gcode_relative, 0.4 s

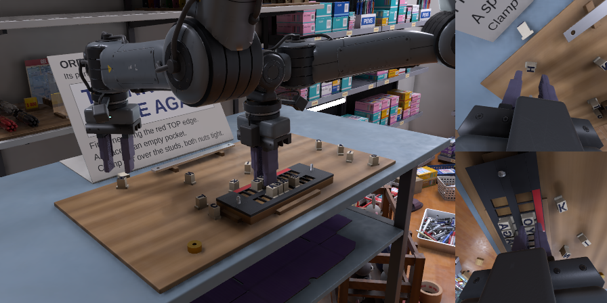R 250 5 848, -2 -4 -100, 100 -3 -2, 15. L 482 188 865, 0 0 -100, -78 -62 0, 32. Base. Camera -245 574 1177, 68 -65 -34, -70 -72 -3

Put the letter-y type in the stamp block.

T1 G91 G1 X-0.7 Y-1.3 Z-1.7 A1.8 B-1.0 C0.0 S28.1
